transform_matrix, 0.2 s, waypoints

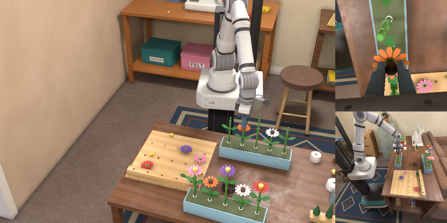R 491 127 188, -1 0 -100, 99 -16 -1, 17. Base. Camera 1943 80 1279, -80 -16 -58, -18 98 -3
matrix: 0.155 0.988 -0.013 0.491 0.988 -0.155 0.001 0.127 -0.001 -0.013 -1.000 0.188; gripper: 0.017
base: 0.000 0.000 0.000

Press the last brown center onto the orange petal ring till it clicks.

matrix: 0.155 0.988 -0.012 0.491 0.988 -0.155 0.001 0.127 -0.001 -0.012 -1.000 0.179; gripper: 0.008
